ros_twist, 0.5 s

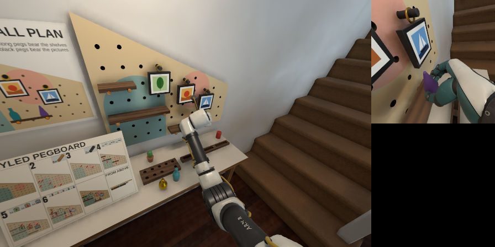R 682 -468 227, 74 0 -67, 0 -100 0, 32, tips 15 23 124, 24 68 125, 6 71 126, -10 43 56, -22 41 51. Base. Head -30 27. Camera 133 -49 645, 71 -44 -55, -49 -87 6

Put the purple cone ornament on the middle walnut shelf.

twist: {linear: {x: 0.028, y: 0.000, z: -0.012}, angular: {x: 0.00, y: 0.00, z: 0.00}}
gripper: {position: 0.017}
thumb: {thumb_x: 0.000, thumb_y: 0.000, thumb_z: 0.000}
index: {index_x: 0.000, index_y: 0.000, index_z: 0.000}
middle: {middle_x: 0.000, middle_y: 0.000, middle_z: 0.000}
ring: {ring_x: 0.000, ring_y: 0.000, ring_z: 0.000}
little: {little_x: 0.000, little_y: 0.000, little_z: 0.000}
cmd_vel: {linear: {x: 0.000, y: 0.000}, angular: {z: 0.000}}
head: {pan: 0.00, tilt: 0.00}
